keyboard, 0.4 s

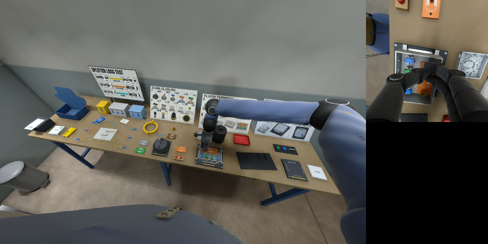R 153 773 464, 1 100 0, 10 0 100, 0, tips 0 -5 175, 15 2 175, -15 3 175. Base. Camera 850, 0 74 67, 100 0 0

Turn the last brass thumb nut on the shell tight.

> d2 r2 q39 middle 0 -1 -1
